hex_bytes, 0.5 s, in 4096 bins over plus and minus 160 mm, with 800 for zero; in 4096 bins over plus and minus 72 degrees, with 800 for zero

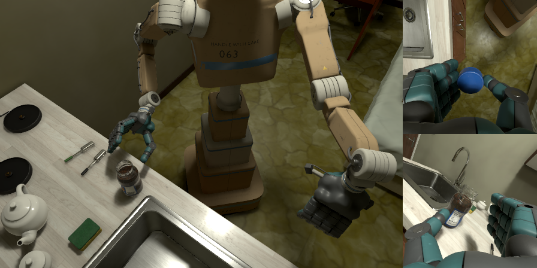R -283 906 609, -18 -1 -98, -82 -56 16, 98, tips 0 -64 180, 43 60 184, 14 60 184, -14 60 184, -43 60 184. L 353 833 332, -14 99 -2, 54 9 84, 56, tips 0 44 180, 43 -37 183, 14 -37 183, -14 -37 183, -43 -37 183. Camera 1027, -1 80 60, 100 1 0

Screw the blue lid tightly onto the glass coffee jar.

7F96B78367C6773B4F5F08008008008008008008008008008008008008008008007FF7FC804800800800BD3800800800800800800800800800800800800800800800
